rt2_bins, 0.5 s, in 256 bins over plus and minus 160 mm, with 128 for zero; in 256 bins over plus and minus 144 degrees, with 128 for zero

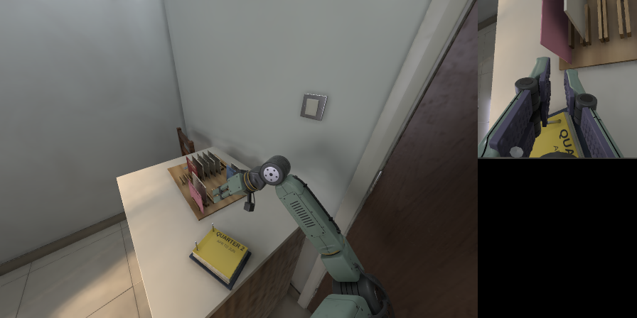R 657 172 145, 15 74 -66, 65 -58 -50, 14. Base. Camera 245 18 552, 85 17 -50, 20 -98 0

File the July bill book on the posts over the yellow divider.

0 153 167 140 119 112 128 225 128 128 128
